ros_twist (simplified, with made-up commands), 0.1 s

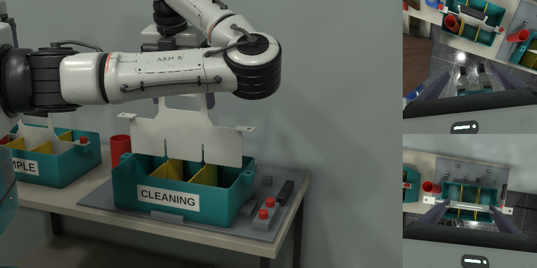R 317 -447 1096, 23 -11 -97, -44 -90 0, 120. L 369 -5 1147, 0 0 -100, 0 -100 0, 128. Base. Camera -713 -421 1376, 94 -6 -33, -7 -100 -2

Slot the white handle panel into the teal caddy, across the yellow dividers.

right_twist: {linear: {x: 0.000, y: 0.000, z: -0.043}, angular: {x: 0.00, y: 0.00, z: 0.00}}
right_gripper: {position: 0.110}
left_twist: {linear: {x: 0.000, y: 0.000, z: 0.000}, angular: {x: 0.00, y: 0.00, z: 0.00}}
left_gripper: {position: 0.128}
cmd_vel: {linear: {x: 0.000, y: 0.000}, angular: {z: 0.00}}
